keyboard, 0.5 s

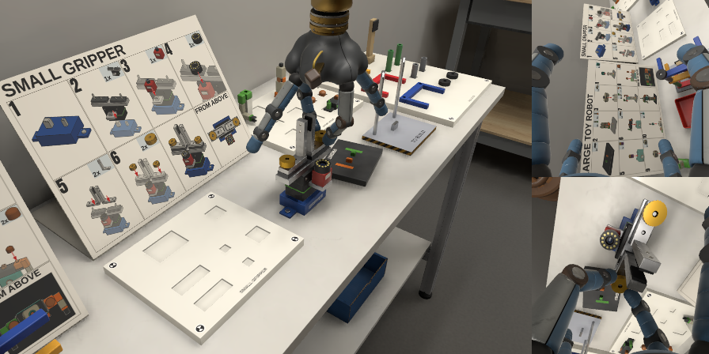R 94 411 718, 0 100 0, -48 0 88, 21, tips 0 -21 179, 136 0 166, 0 20 178, -134 0 167. L -342 201 161, 9 50 86, 96 19 -21, 195, tips 0 110 179, 110 0 179, 0 -110 179, -110 0 179. Camera 1387, -1 58 81, 100 1 0

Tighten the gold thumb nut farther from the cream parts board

R> a1 f1 e12 thumb 0 -4 1 index 0 0 -1 middle 0 5 2
